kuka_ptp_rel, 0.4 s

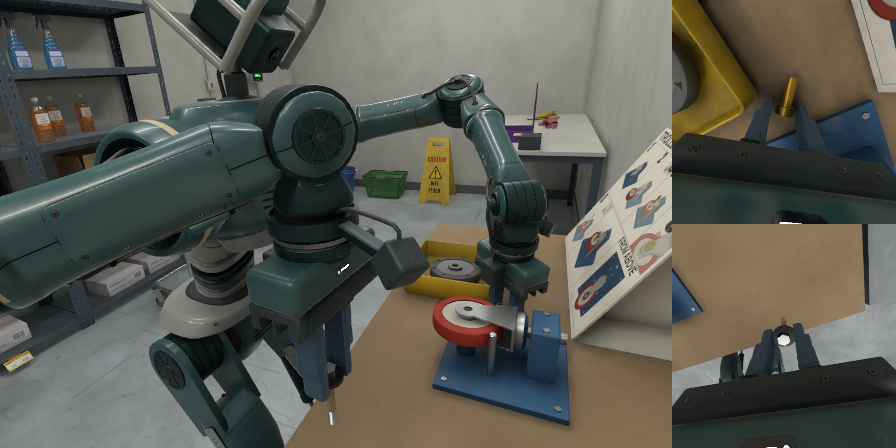R joints 96 76 -78 122 -79 104 -125, 352 -325 173, 0 0 -100, -13 -99 0, 25. L joints 103 13 -120 86 -76 73 -66, 470 71 16, -4 15 -99, 73 -68 -13, 31. Torso joints 372. Base. Camera 500 -570 419, -44 83 -35, 89 44 -7

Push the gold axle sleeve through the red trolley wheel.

R: GRIP(0.0)
L: PTP_REL {A1 -0.07, A2 0.00, A3 -0.02, A4 0.00, A5 -0.05, A6 -0.03, A7 0.02}
L: GRIP(0.1)
